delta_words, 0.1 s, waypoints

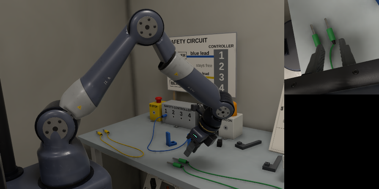R 149 403 868, -39 84 38, 70 0 72, 30. Base. Camera 462, -1 21 98, 100 7 0

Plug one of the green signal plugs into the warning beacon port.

R left 7 down 9 away 6 cw 1 B500500500
